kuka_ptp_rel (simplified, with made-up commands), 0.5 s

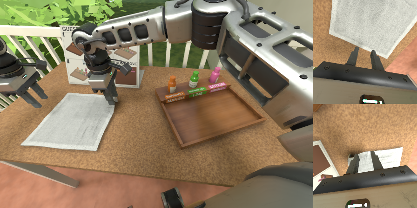R joints 101 3 -107 71 -74 80 -6, 481 21 106, -1 -2 -100, -94 35 0, 35. L joints 97 37 -106 63 101 -82 -79, 565 284 99, 0 0 -100, -97 23 0, 36. Torso joints 362. Base. Head -19 48. Camera 115 -26 434, 64 -22 -74, -33 -95 0

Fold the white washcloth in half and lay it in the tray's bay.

R: PTP_REL {A1 -3.91, A2 -9.30, A3 -0.52, A4 -9.05, A5 -0.98, A6 -2.05, A7 4.72}
L: PTP_REL {A1 -3.29, A2 -1.85, A3 1.05, A4 -5.80, A5 -0.64, A6 1.40, A7 -13.70}
